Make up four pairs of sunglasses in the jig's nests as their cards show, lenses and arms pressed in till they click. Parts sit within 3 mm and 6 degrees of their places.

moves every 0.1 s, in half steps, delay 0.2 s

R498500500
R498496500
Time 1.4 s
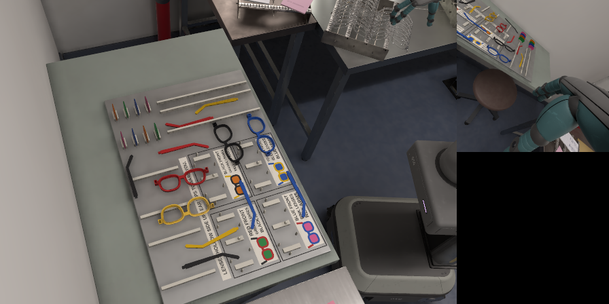C558 R636699480500600500400500500081t513490603i518589604m503590605e701676420

R498484500e500484500
R498468500e500466500
R498450500e500452500
R498440500e496450503
R498442500e496452503
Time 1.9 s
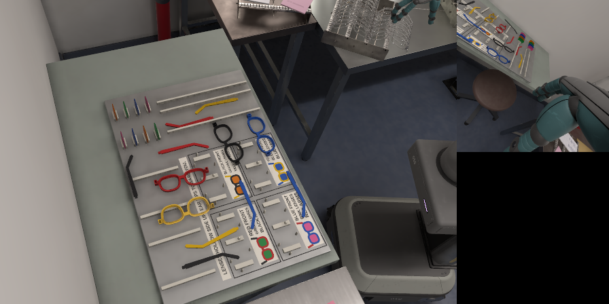C558 R635696480500600500400500500081t513490603i518589604m503590605e701674420

R498450500e498452500
R498452500e500452500
R498450500e500452500
R498452502e500452500
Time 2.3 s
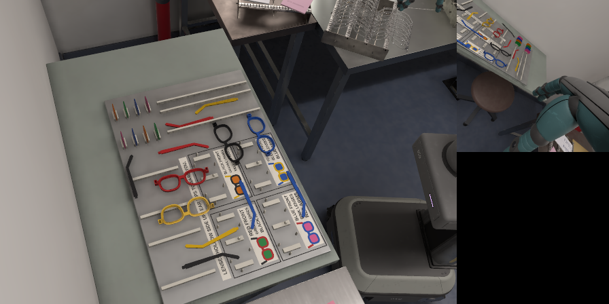C558 R635686480500600500400500500081t513490603i518589604m503590605e701665421

R498452502e500452500
R498456500e502452500
R498464500e506452497
Re506468497
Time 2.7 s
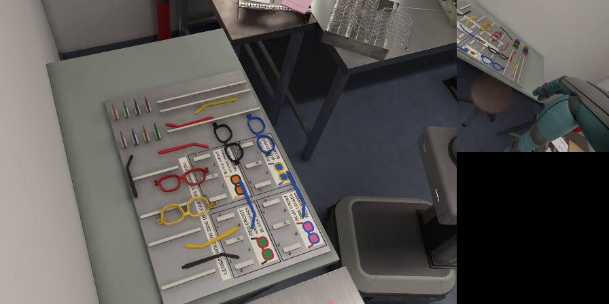C558 R635677480500600500400500500081t513490603i518589604m503590605e701656421

hold
hold
R498498500
hold
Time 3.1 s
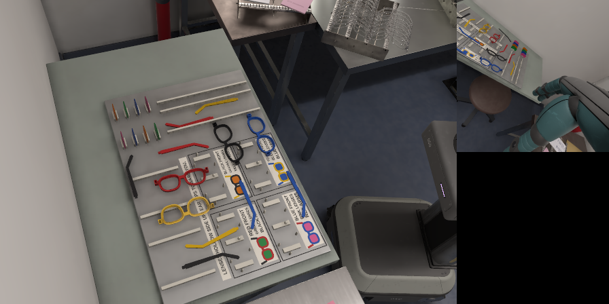C558 R635673480500600500400500500081t513490603i518589604m503590605e702650420

hold
hold
B506498506
B517495516
B531492529
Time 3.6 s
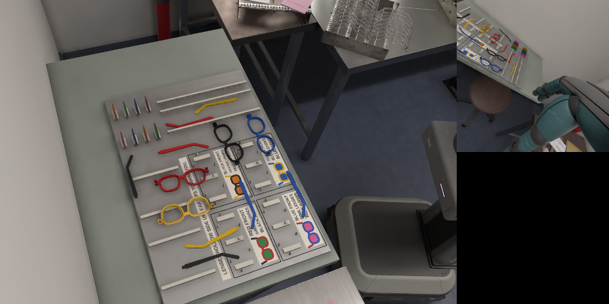C558 R635672480500600500400500499081t513490603i518589604m503590605e701650421

B543490540
B553488548
B559486554
B561486557
